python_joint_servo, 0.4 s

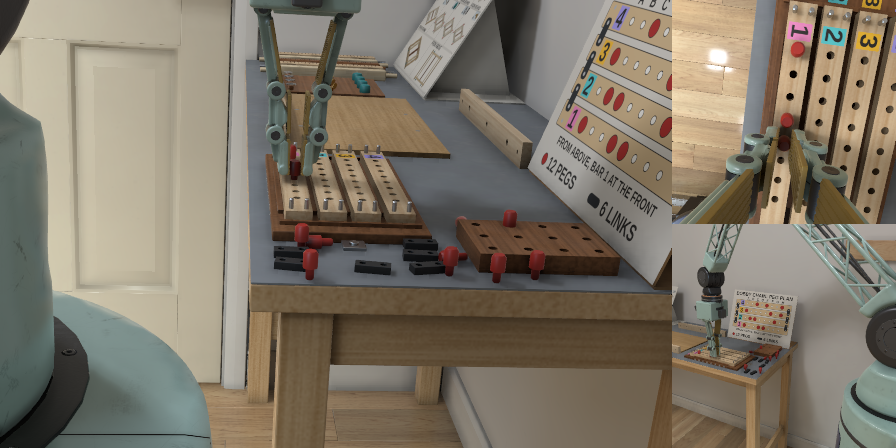R joints 17 44 104 0 32 -16, 767 -224 58, 0 0 -100, -1 -100 0, 12. Torso joints 105. Camera -285 -147 327, 94 -12 -32, -10 -99 6
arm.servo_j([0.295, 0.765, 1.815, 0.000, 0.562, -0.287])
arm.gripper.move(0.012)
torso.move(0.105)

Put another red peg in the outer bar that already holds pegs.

arm.servo_j([0.295, 0.773, 1.816, -0.001, 0.555, -0.287])
arm.gripper.move(0.000)
